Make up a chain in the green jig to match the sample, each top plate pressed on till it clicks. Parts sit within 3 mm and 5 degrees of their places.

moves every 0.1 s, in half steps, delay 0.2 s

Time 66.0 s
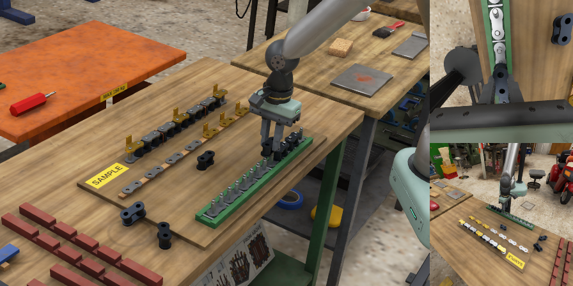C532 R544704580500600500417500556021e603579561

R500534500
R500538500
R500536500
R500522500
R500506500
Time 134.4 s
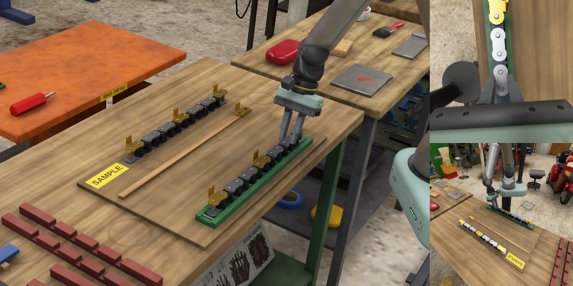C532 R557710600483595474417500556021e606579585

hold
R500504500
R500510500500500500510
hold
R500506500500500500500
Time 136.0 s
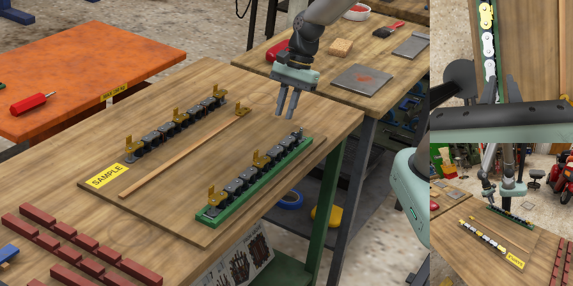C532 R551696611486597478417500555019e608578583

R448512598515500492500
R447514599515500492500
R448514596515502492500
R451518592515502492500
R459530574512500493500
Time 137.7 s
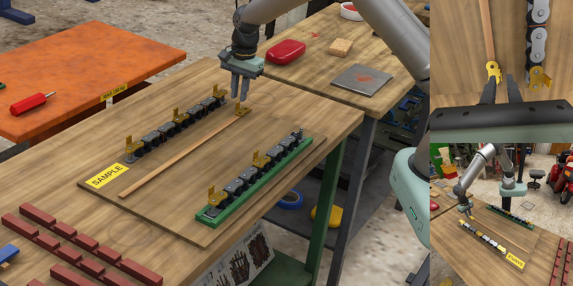C532 R528711654500600500417500556019e578603597

R500532500
R500520500
hold
hold
R500500500500500500482
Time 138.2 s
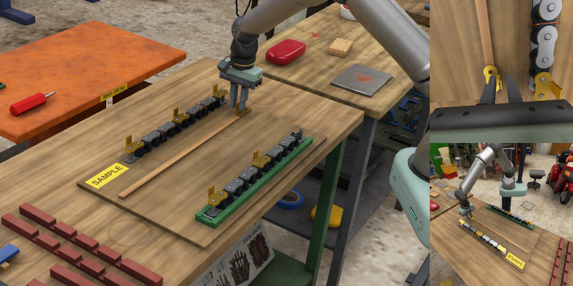C532 R528718654500600500417500556019e576606599

hold
hold
hold
R500496500
R501480498
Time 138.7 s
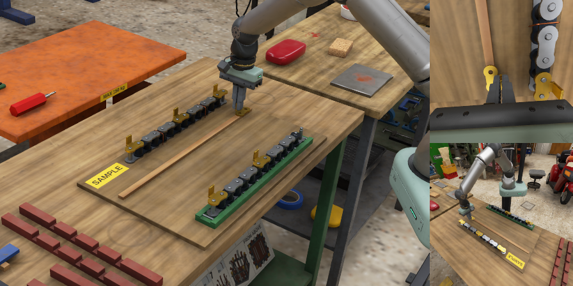C532 R528718654500600500417500556003e576606599

R505458495
R520438479
R537430458
R555444438
R568466428
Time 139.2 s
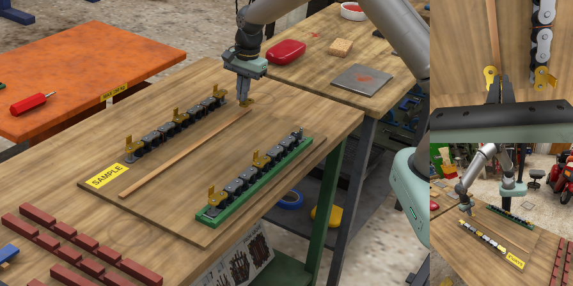C532 R531708650499600500417499556003e580600596

R572478422e558444448
R573482419
R573484419
R571486424
R560504436
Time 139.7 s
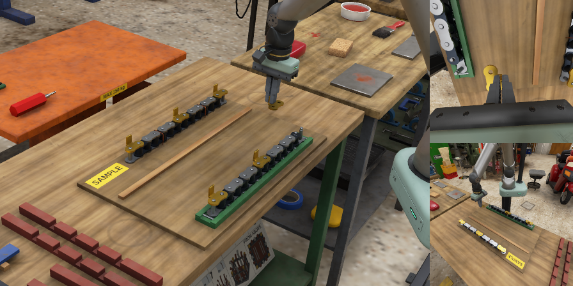C532 R549699629499600501417499556003e597583582

R545526450
R527538470
R512540487
R503526497
R500508500
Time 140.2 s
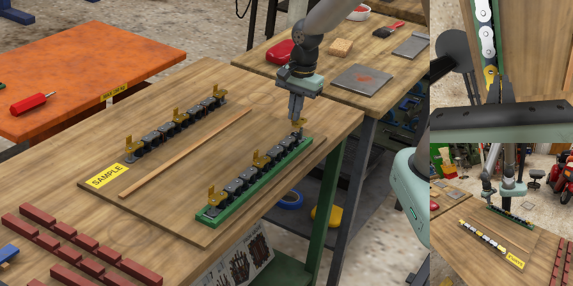C532 R562705616500600500417500556003e606578577

hold
hold
R500504500
R500508500
R500512500
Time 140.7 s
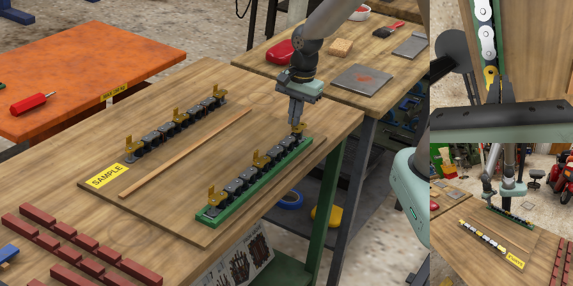C532 R562706616500600500417500556003e605578577

R500514500
hold
R500502500
hold
hold
R500510500
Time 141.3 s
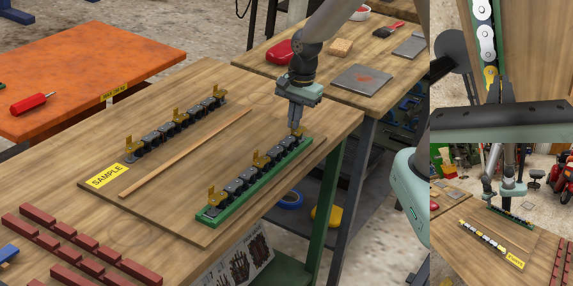C532 R562709616500600500417500556003e603579578

R500516500
R500520500
R500524500
hold
hold
R500514500
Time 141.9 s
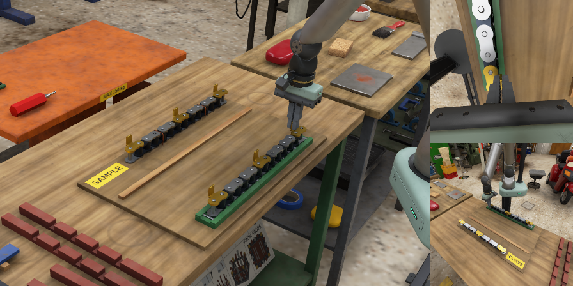C532 R562709616500600500417500556003e603579578

R500506500
R500498500
R500492500
hold
R500494500
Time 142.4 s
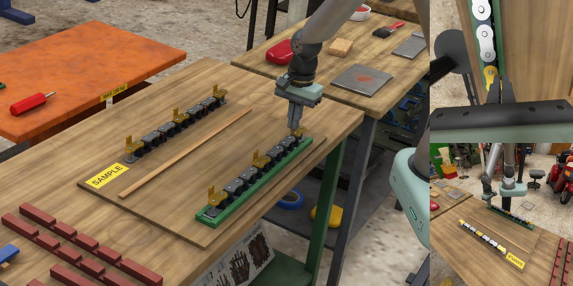C532 R562709616500600500417500556003e604579578

hold
hold
R500504500
R500510500498500499511
R500508500
hold
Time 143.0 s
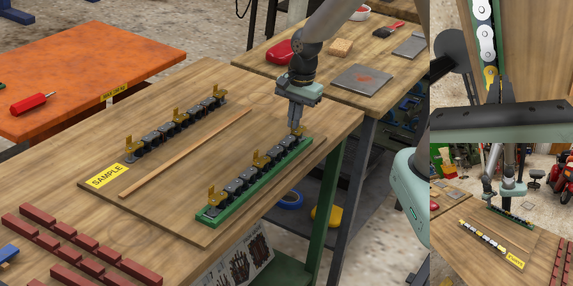C532 R562709616500600500417500556004e603579578

hold
R501498498
R500486500
R500468500500500500540
R500442500500500500540
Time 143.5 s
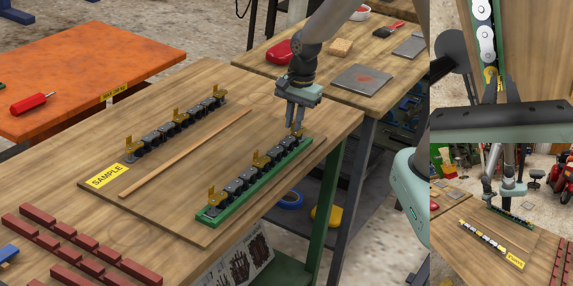C532 R562709616500600500417500556014e603579578

R500422500500500500540
R500414500500500500526
R500416500
R500434500
R500458500
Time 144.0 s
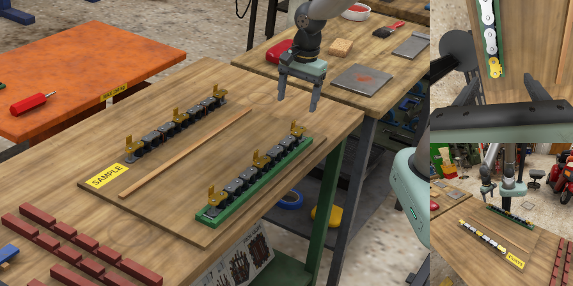C532 R562690616500600500417500556080e616574575

R500480500
hold
hold
hold
hold
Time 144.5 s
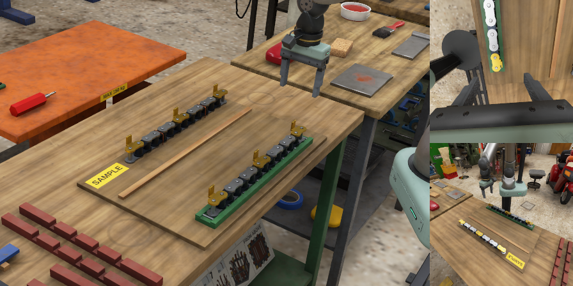C532 R562682616500600500417500556080e623571574

hold
hold
hold
hold
hold
